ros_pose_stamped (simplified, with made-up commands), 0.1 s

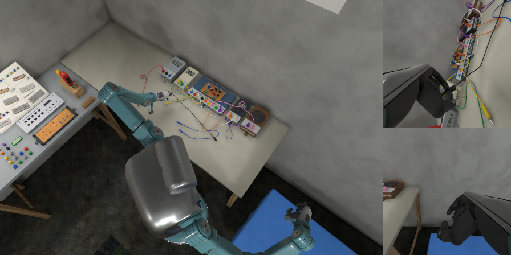R 521 -349 261, -1 50 -86, 100 2 0, 9, tips 17 30 107, 18 64 108, 6 43 74. L 256 612 143, 30 40 -86, -95 13 -27, 1, tips 19 -35 106, 19 -56 108, 7 -45 62. Base. Camera 36 -300 1527, 17 41 -90, 89 -45 -3
right_pose: {position: {x: 0.5207, y: -0.3490, z: 0.2614}, orientation: {x: -0.675, y: -0.690, z: -0.183, w: 0.186}}
right_gripper: {position: 0.0091}
right_thumb: {thumb_x: 0.0174, thumb_y: 0.0296, thumb_z: 0.1066}
right_index: {index_x: 0.0178, index_y: 0.0644, index_z: 0.1076}
right_middle: {middle_x: 0.0059, middle_y: 0.0431, middle_z: 0.0743}
left_pose: {position: {x: 0.2559, y: 0.6117, z: 0.1427}, orientation: {x: -0.659, y: 0.706, z: 0.046, w: 0.257}}
left_gripper: {position: 0.0007}
left_thumb: {thumb_x: 0.0187, thumb_y: -0.0348, thumb_z: 0.1061}
left_index: {index_x: 0.0186, index_y: -0.0557, index_z: 0.1077}
left_middle: {middle_x: 0.0067, middle_y: -0.0454, middle_z: 0.0620}
base: {forward: 0.0000, left: 0.0000, turn_left: 0.000}

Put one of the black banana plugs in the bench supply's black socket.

right_pose: {position: {x: 0.5209, y: -0.3490, z: 0.2612}, orientation: {x: -0.675, y: -0.690, z: -0.183, w: 0.186}}
right_thumb: {thumb_x: 0.0173, thumb_y: 0.0298, thumb_z: 0.1066}
right_index: {index_x: 0.0177, index_y: 0.0640, index_z: 0.1075}
right_middle: {middle_x: 0.0058, middle_y: 0.0432, middle_z: 0.0744}
left_pose: {position: {x: 0.2409, y: 0.6669, z: 0.1498}, orientation: {x: -0.649, y: 0.691, z: 0.093, w: 0.304}}
left_gripper: {position: 0.0001}
left_thumb: {thumb_x: 0.0193, thumb_y: -0.0412, thumb_z: 0.1030}
left_index: {index_x: 0.0203, index_y: -0.0493, index_z: 0.1043}
left_middle: {middle_x: 0.0066, middle_y: -0.0454, middle_z: 0.0619}
